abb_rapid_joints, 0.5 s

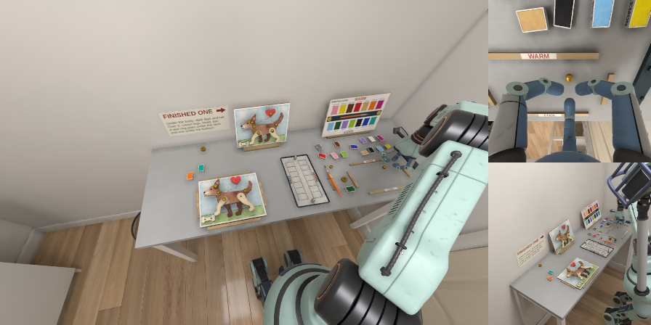R joints 57 55 58 9 62 61, 340 -551 47, 0 0 -100, -52 -85 0, 20, tips 0 -18 132, 16 9 132, -16 9 133. Torso joints 228. Base. Camera 46 195 665, 57 -12 -81, -21 -98 0
MoveAbsJ [56.5,54.5,57.9,9.3,62.4,61.2], vmax, fine, tool0;
g_MoveTo 20.3;
Set_thumb [0.0,-18.2,132.3];
Set_index [15.7,9.0,132.3];
Set_middle [-15.8,9.2,132.8];
Set_torso [228.0];
Set_base [0.0,0.0,0.0];

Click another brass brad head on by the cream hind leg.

MoveAbsJ [55.9,57.7,58.3,9.6,58.8,61.2], vmax, fine, tool0;
g_MoveTo 20.5;
Set_thumb [0.0,-18.2,132.2];
Set_index [15.1,8.3,132.4];
Set_middle [-15.9,9.2,132.8];
Set_base [0.0,0.2,0.0];
